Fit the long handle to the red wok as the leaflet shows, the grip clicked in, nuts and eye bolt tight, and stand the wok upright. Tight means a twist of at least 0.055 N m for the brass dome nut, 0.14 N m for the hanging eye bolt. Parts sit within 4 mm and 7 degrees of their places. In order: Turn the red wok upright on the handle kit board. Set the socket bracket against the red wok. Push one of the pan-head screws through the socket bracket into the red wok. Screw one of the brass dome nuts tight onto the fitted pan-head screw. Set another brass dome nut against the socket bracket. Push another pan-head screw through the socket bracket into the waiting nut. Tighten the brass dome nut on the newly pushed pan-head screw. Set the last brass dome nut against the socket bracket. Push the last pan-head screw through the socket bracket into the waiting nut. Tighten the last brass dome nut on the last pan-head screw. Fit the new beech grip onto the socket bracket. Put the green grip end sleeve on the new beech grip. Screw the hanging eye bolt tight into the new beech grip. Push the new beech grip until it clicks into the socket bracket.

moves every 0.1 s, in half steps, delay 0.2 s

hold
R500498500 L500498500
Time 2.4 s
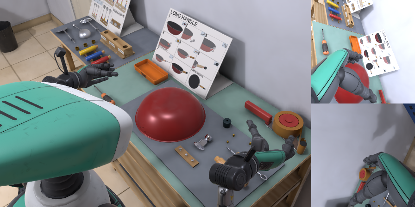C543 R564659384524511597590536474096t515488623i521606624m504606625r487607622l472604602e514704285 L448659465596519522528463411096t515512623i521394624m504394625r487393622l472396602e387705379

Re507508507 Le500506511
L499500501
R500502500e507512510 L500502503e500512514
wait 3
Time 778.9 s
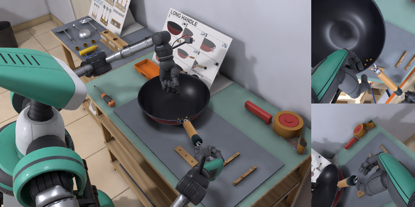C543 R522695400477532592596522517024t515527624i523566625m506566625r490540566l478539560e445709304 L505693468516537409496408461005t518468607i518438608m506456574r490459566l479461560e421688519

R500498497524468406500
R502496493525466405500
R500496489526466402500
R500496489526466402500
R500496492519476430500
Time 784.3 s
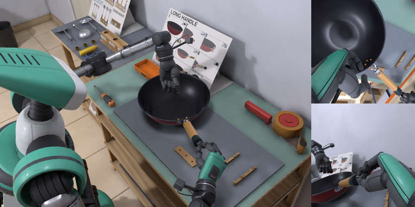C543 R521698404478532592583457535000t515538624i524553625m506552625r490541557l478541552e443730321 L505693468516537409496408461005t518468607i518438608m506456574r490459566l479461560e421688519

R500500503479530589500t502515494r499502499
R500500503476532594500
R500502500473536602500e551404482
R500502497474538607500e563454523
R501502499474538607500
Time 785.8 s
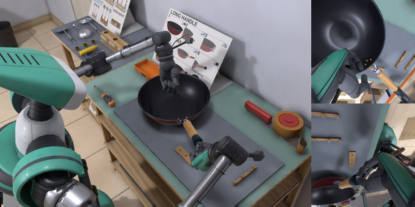C543 R521698404478532592468587463000t515538624i523552625m506551625r489543556l478542551e475693326 L505693468516538409496408461005t518468607i518438608m506456574r490459566l479461560e421688519

hold
R499496501
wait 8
Rt501510497i499496499m499496498
Rt500502500i500499500m500499500
Rt500499500i500501500m500501500
R499498501t500499500m500501500
Rt500498499i500502499m500502499
Rt500497499i500502499m500502499
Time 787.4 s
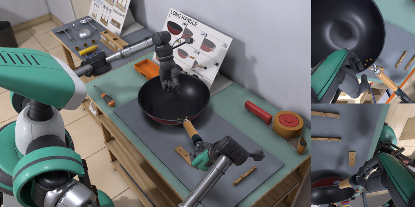C543 R521698404478531592469587463001t515537624i524553626m506553626r489543556l478542551e475693326 L505693468516538409496408461005t518468607i518438608m506456574r490459566l479461560e421688519

Rt500493500i500508499m500509499r500499502l500499501
Rt500490501i500513500m500514500r501497503l500500503
Rt500493501i500510500m500511500r500499505l500499503
Ri500505500m500505500r500499504l501498506
Rr500501505
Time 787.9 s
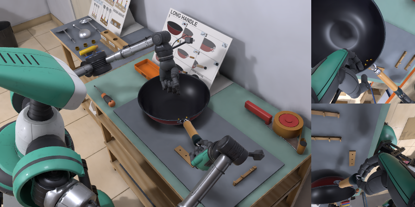C543 R521698405478531592469587463017t515531624i524562625m506562625r490542557l478541552e475693326 L505693468516537409496408461005t518468607i518438608m506456574r490459566l479461560e421688519

Ri500499500m500499500r500499505l500500503
Rr500499504l501500502
Rr500500502
Rr500500501
Rl500500501
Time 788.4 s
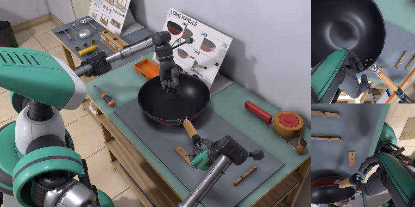C543 R521698405478531592469587463025t515527624i524566625m506566625r490540566l479539559e475693326 L505693468516538409496408461005t518468607i518438608m506456574r490459566l479461560e421688519

hold
Re501508504
Re501516510
R499498499e502520511
R503492486e498512504
R506490472500498494500e495500491
R506488475510488464500
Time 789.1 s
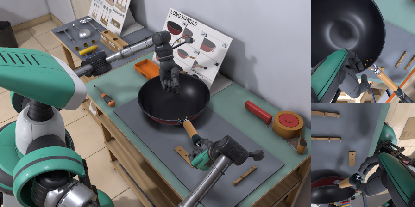C543 R521698404478531592469587463025t515527624i524566625m506566625r490540566l478539560e475696328 L505693468516538409496408461005t518468607i518438608m506456574r490459566l479461560e421688519

R502494484519476427500
R500498492523468407500
R500498497521468403500
R500498500524468403500
R497498500524466403500
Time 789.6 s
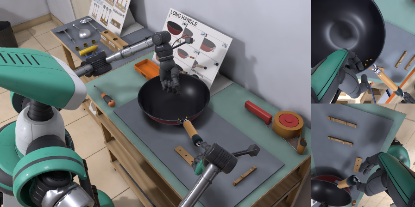C543 R522696400478531593515595472025t515527624i524566625m506566625r490540566l478539560e468697318 L505693468516537409496408461005t518468607i518438608m506456574r490459566l479461560e421688519

R497498500522470410500e426480436
R497496503521472417500e440504460
R497496503521472417500e453568494
R500498500524470412500
R502500496525470407500
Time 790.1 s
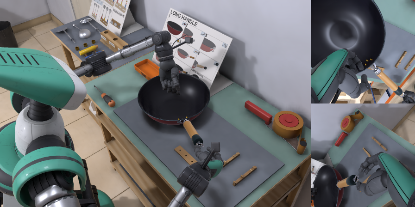C543 R522696400477532592586552503025t515527624i524566625m506566625r490540566l478539560e450696302 L505693468516537409496408461005t518468607i518438608m506456574r490459566l479461560e421688519

R502498496525470407500
R502498496525470407500
R502496493524468406500
R502496490524468403500
R500496489526466402500
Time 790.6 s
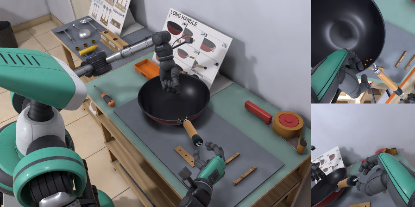C543 R522695399478532592589469532025t515527624i524566625m506566625r490540566l478539560e443727316 L505693468516538409496408461005t518468607i518438608m506456574r490459566l479461560e421688519

R499496490521472417500
R499496496511484454500
hold
hold
hold
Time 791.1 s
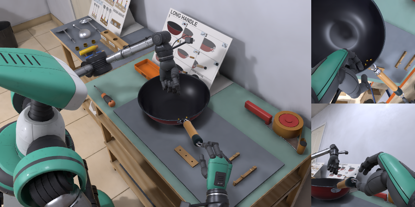C543 R522695397479531593535414537024t515527624i524566625m506566625r490540566l478539560e451735337 L506693468516538409496408461005t518468607i518438608m506456574r490459566l479461560e421688519

R500500500500500500500
hold
Lt500502502i499497504m500500502
Lt500512512i498486514m499499516r500502508l500501502
Lt499527517i499470517m498481539r498494534l501503519
Lt500535514i501465511m496449547r496462553l498483543
Lt498532504i502474502m498445533r494436544l493447543
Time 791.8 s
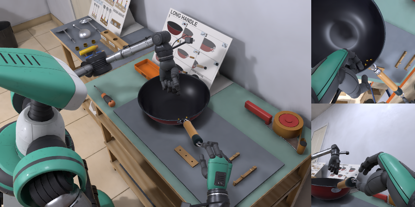C543 R522695397478531593534414537024t515527624i524566625m506566625r490540566l478539560e452735337 L505693468516537409496408461011t518471611i517433615m506457579r490460568l479461560e421688519

Lt498519499i505487498m500459512r496443520l490437522
Lt498509498i504495498m501480500r502468501l495454500
Lr503488498l499480494
hold
Ll501497498
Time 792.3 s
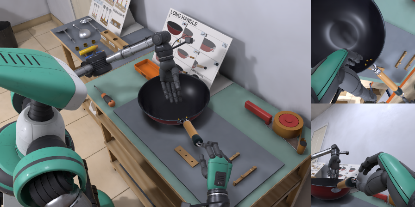C543 R522695397478531593534414537024t515527624i524566625m506566625r490540566l478539560e452735337 L505693468516537409496408461096t515511623i520398625m504398626r485398623l471403606e421688519

hold
hold
L458500520512520486500t500491502i500501500m500504500r500504500l500503502
L418500539522538471500t500485502i500507500m500510500r500510500l500507504
L400502548526546467500t500484501i500508499m500512500r500511500l500510505
L402504545528548465500t500488500i500506499m500512500r500511500l500510504
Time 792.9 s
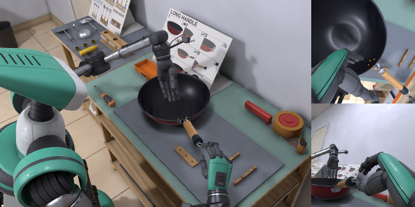C543 R523695397478531593535414537024t515527624i524566625m506566625r490540566l478539560e452735337 L500694470510542410486411457094t515508624i521401626m504396625r488396622l472399604e419689521

L412508541528550465500t500490499i500508499m500512500r500511500l500511502
L422510540526550467500t500488500i500512500m500512500r500511500l500511501
L434514538526548467500t500488500i500511500m500512500r500511500l500511500
R500498500 L444518537526548467500t500495500i500512500m500511500r500512500l500505500
L452524534526548467500t500498500i500505500m500505500r500506500l500504500e422492516
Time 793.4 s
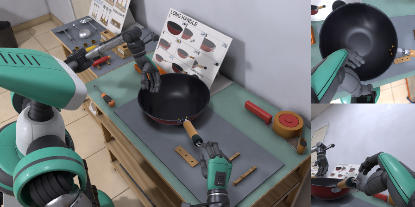C543 R522695397478531593534414537024t515527624i524566625m506566625r490540566l478539560e452735337 L474697484489565425436437455052t515485624i521418625m504418625r488416622l473419609e393691534

L459528533526548467500t500498500i500505500m500504500r500505500
L467530532528548465500t500496500m500501500r500503500
L474534530528548465500t501483497i500509498m500505499
L482536531526548467500t500498500i500502500m500501500
L489540529525548465500t500503500i500498500
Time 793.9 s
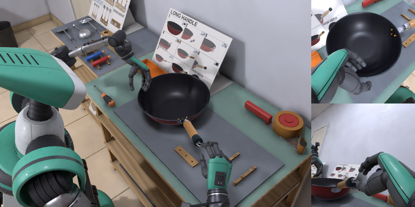C543 R522695397478531593534414537024t515527624i524566625m506566625r490540566l478539560e451735337 L464705493485585450406471480036t515477624i521427625m504425625r488425622l472423609e373689537

L499546525525548465500
L509550524527546464500
L520554525528546465500
L528558523528546465500
L535562522527548464500
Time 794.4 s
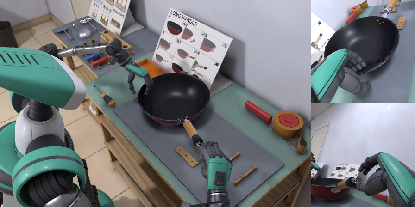C543 R522694397478531593534414537024t515527624i524566625m506566625r490540566l478539560e451735337 L465717501496597474401500516040t515480624i521425625m504426625r488425622l472423609e362686537

L535558519524544467500
L521538513516528479500
L507514504
hold
hold
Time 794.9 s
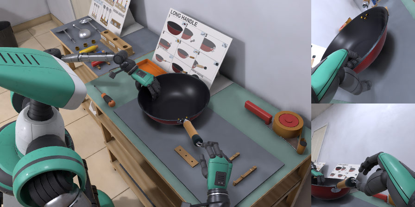C543 R522695397478531592534414537024t515527624i524566625m506566625r490540566l478539560e451735337 L473730506515598491415517550040t515480624i521425625m504425625r488425622l472423609e363691536

L496484504t500498500i500502500m500503500r500503500l500503500
L493470507t500496500i500504500m500505500r500506500l500505500
L491464508i500504500m500505500l500505500
L493464507t500497500i500504500m500505500r500506500l500505500
L494464508t500497500i500504500m500505500r500506500l500505500
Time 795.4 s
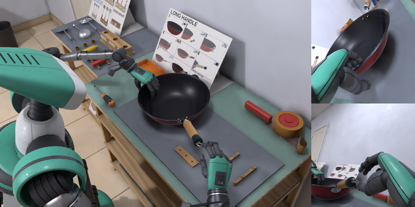C543 R522694397478531593534414537024t515527624i524566625m506566625r490540566l478539560e451735337 L472726507515598491415517550034t515478624i521428625m504429625r488429622l472427609e363690536

L494466508i500504500m500505500r500506500l500505500
L494478505t500497500i500504500m500505500r500506500l500505500
Lt500497500i500504500m500505500r500506500l500505500
Lt499497500i500504500m500505500r500506500l500505500
Lt499496500i500504500m500505500r500506500l500505500
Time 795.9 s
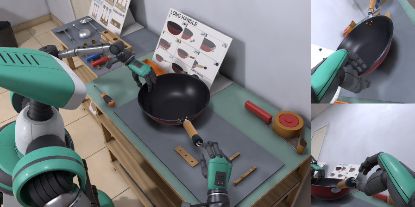C543 R522694397478531593534414537024t515527624i524566625m506566625r490540566l478539560e451735337 L470719509515598491415517550023t516473624i521435625m504437625r488439622l472435609e361687537

Lt500496500i500504500m500505500r500506499l500505500
Lt500496500i500504500m500505500r500501499l500505500
Lt500496500i500504500m500505500r500500499l500505500
Lt500496500i500505500m500505500l501506500
Lt500496500i500505500m500500499l501500500
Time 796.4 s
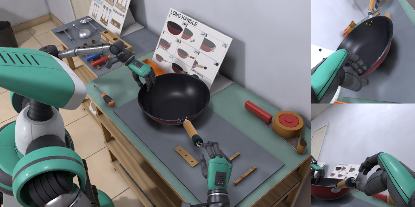C543 R522695397478531593534414537024t515527624i524566625m506566625r490540566l478539560e451735337 L470719509515598491415517550012t515468624i521440625m504444626r488443622l472442609e362687537

Lt500496500i500505500m500499499
Lt500496500i500505500
Lt500496500
Lt500496500i500500499
Lt500496499i500505499m500501500l499501500
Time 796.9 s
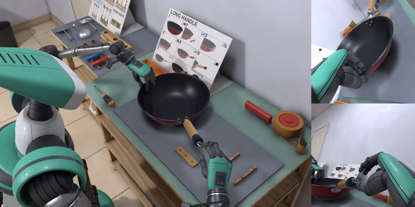C543 R522694397478531593534414537024t515527624i524566625m506566625r490540566l478539560e451735337 L470719509515598491415517550003t515463624i521446626m504444625r488443622l473443609e362687537

R498500504 Lt501486494i499510496m500504498r500502499
R497506520498500504500 Lt503477489i499516493m500507497r500503499l500502499
R493512537498502507500 Lt503474488i499517492m500507497r500504499l501503499
R492512538
R494508528 Ll500501500
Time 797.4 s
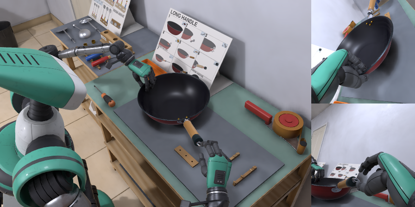C543 R522696400478531592536415538024t515527624i524566625m506566625r490540566l478539560e451735338 L470719509515598491415517550000t515460624i521447626m504446625r488444621l473443609e362687537

Lt501474488
R498500504
hold
hold
Li494516493r501503499
hold
R500500497 Li494517492l500501500
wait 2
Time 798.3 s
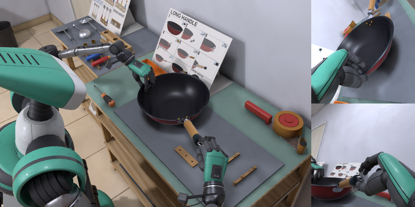C543 R521697405478531592537415537024t515527624i524566625m506566625r490540566l478539560e450737340 L470719509515598491415518550000t517461624i525448626m504447624r488445621l474444609e361687537

Li500515493
hold
Rt500503500i500499500m500498500
Rt500505500i500497500m500495500
Rt500505500
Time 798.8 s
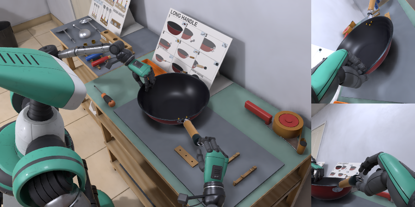C543 R521697404478531592537415537024t515527624i524566625m506566625r490540566l478539560e450737340 L470719509515598491415518550000t516461624i521448625m503446624r488445621l474444609e361687537

Rt500505500i500497500m500495500
Rt500505500i500497500m500495500
Rt500505500i500497501m500495500
Rt500505500i500497501m500495500
Rt500505500i500495500m500495500
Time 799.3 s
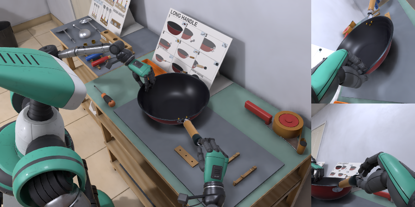C543 R521697404478531592537415537011t515535624i524562625m506559625r490540566l478539560e450737340 L470719509515598491415518550000t516461624i522448625m504446624r488445621l474445609e361687537

Rt500505500i500494500m500495500
Rt500500499i500494500m500499500
Rt500500499i500494499m500500499
Rt501508498i499497499m500496498 Lt501473488i498516493l498501500
Rt502519494i498494497m499491496r500500498l501500498
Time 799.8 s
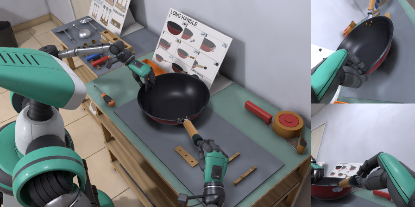C543 R521697404478531592537415537002t515538625i524555626m506555626r490540566l478539560e450737340 L470719509515598491415518550000t516461624i522448625m504446624r488445621l474445609e361687537

Rt502523492i497492496m499489495r500500497
Rm499489495l501500497 Lt501473487l499502499
R499500501t501519492r500500497
Rt501518491i499492496m499488494r500500497l501500498
Rt502518491i498490496m499489494r500500497l500500498
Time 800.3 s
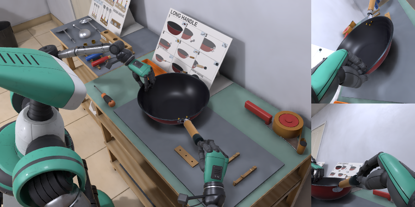C543 R521697404478531593537415537000t517546623i523552624m506554625r490540563l479539557e450737340 L470719509515598491415518550000t516461624i524448626m504447624r488445621l473445609e361687537

Rt502520489i497488495m498487493r500500497l500500498 Li496517492m501504498l500501500
Ri497488495l500500498
R498502504498502507500r500501497l500501498
R501502504489512541500m503492496l500501498 Li499515493
R501502504481524576500l500501498
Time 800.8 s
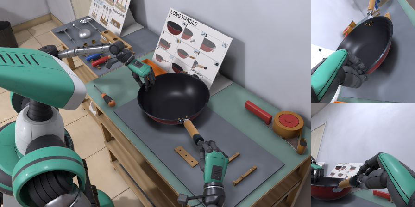C543 R521697404478531593538415537000t516549621i524554625m502547623r490540559l479540554e449737339 L470719509515598491415518550000t515461624i520448625m504447624r488445621l473445609e361687537

R500502503478532590500r500501499e463468397
R499502501477532593500l500501499 Li503513494e499494501
R500502503477532593500r499501499
R500502503476532591500m499493495r499501499
R498502504477532593500
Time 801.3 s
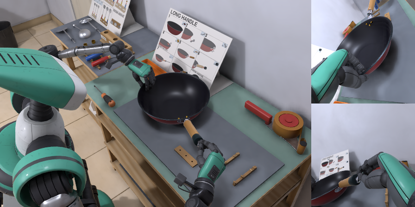C543 R521697404478531592585461534000t520550621i525556626m506547623r490541557l478541552e443730320 L470719509515598491415518550000t514461624i517448625m504447624r488445621l473445609e361687537

R497502506477532593500r500501499 Li500515494
R497502503484522565500
R499502501491510528500
hold
hold
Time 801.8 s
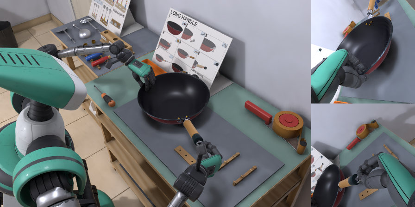C543 R522697404478531593592539509000t521550621i526557626m507547623r490543556l478542551e450703304 L470719509515598491415517550000t514461624i517448625m504447624r488445621l473445609e361686537

Rt497518491
Rt497511494i496488495m498496497r500500501l500500501
Rt495495500i498499498m500506500r500497503
Rt494480503i499507499m500517502r500498506l501498504
Rt495476504i499509500m501519503r500499509l501498507
Rt494474504m501519503r500500507 Lm500503499r500503499l499501500
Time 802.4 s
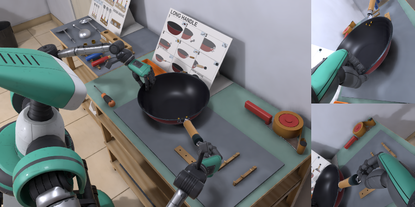C543 R522697404478531592591540508000t520550620i525558625m506549622r490541558l478541552e450703304 L470719509515598491415518550000t514461624i517448625m504447624r488445621l473445609e361686537

Rt495482501i499504500m499508501
Rt498494500m499501500l500500502
Rt500502500
R500500500t501505500m500498500 Lt504473487l500502499
Rt501505500
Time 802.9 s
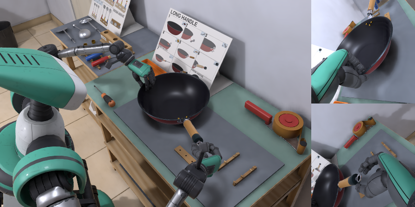C543 R522698405478532592591540508031t513521624i524566625m506569625r490540566l479539559e450703304 L470719509515598491415518550000t514461624i517448625m504446625r488445621l472445609e361686537

hold
R500500497
R503494486
R507488469500498497500
R506488472508488468500
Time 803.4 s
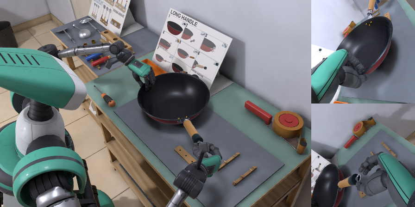C543 R522698404478532592591540508024t515527624i524566625m506567625r490540566l478539560e450703304 L470719509515598491415518550000t514461624i517448625m504446625r488445621l472445609e361686537

R503494486519476430500
R500498494524470409500 Li503516493l499501500
R502500496524468403500
R502498496524468403500
R502496493524468403500
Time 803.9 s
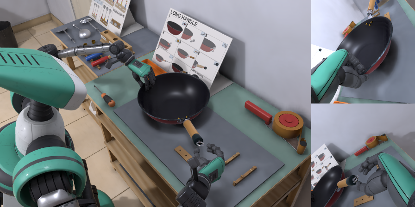C543 R522696399478531592597498524024t515528624i524566625m506567625r490540566l478539560e444717308 L470719509515598491415518550000t514461624i517448625m504446625r488445621l472445609e361687537

R500496492524466400500
R500496489524464397500
R499496490522470416500
R500496494513484455500
hold
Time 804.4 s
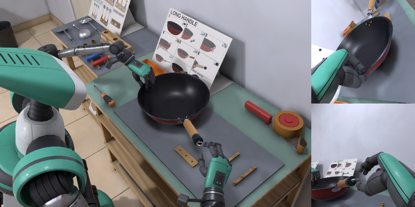C543 R523695397478532592546420539024t515528624i524566625m506567625r490540566l478539560e450735335 L470719509515598491415518550000t514461624i517448625m504446625r488445621l472445609e361686537

hold
hold
R494508525503496486500
R490514548505492473500
R489514549505492479500
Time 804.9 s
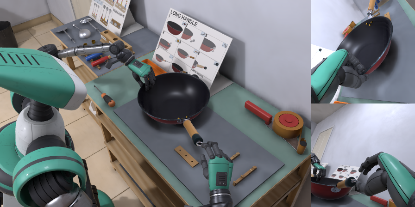C543 R523695397478531593525410536024t515528624i524566625m506567625r490540566l478539560e454735340 L470719509515598491415518550000t514461624i517448625m504446625r488445621l472445609e361686537

R493510534 Li503517493l499502500
R497506517
hold
Lr500502499l499503499
hold
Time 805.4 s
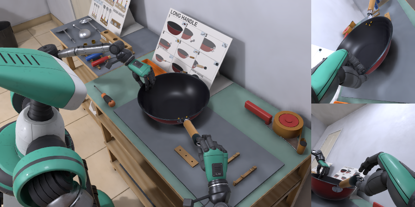C543 R521698406478531592513407534024t515528624i524566625m506567625r490540566l478539560e455736346 L470719509515598491415518550000t514461624i517448625m504446625r488445621l472446610e361686537

Rt500502500i500498500m500497500
R499500501t500504500i500496500m500495500
R497500503m500495500
Rt500504500i500496500m500495500
Rt500504500i500496500m500495500
Ri500496500m500495500
Rt500504500i500496500m500495500
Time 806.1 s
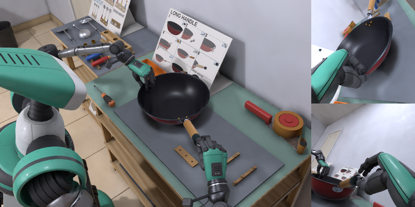C543 R520698406478531592513407534015t515532624i524562625m506561625r490540566l478539560e455736346 L470719509515598491415518550000t514461624i517448625m504447625r488445621l472446609e361687537

Rt500504500i500496500m500495500
R501500501498502504500t500504500i500495500m500495500
R501500501492510532500t500504500i500495500m500495500
R501500501485520560500t500504500i500495500m500499500
R500500500481526573500t500504499i500499499m500497498
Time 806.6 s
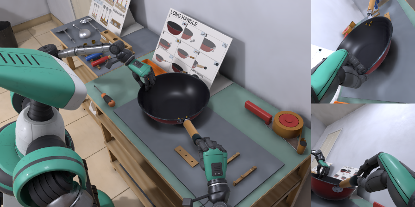C543 R521698407478531592517408535002t515538624i524555625m506553626r490540566l478539560e453737344 L470719509515598491415518550000t514461624i517448625m504447625r488445621l472446609e361687537

R500500500481526576500t502512495i499496497m499491495r500500498l501500498e457494425
R501502501484526576500t504520491i498493496m498485492r500500497
R501502501482528577500t506522491i498493497m498483491l501500497
R500502500481528576500t508520492r500500497
R500502500482524572500t510520492i499497499r500500497l500500498
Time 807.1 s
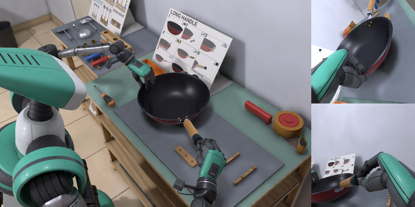C543 R521698407478531592572441537000t511539624i523549623m507556627r490540564l479539558e444736330 L470719509515598491415518550000t514461624i517448625m504447625r488445621l472446609e361686537

R503502500489516546500t512520492i500499499m497484491l500500498
Ri500498499m496483491r500500497l500500498
hold
Rt514520492m495481490r500501497l500501498 Li503517492m500502499r499501499l500504499
R500502500t515524489i499496498m494477486l500501498
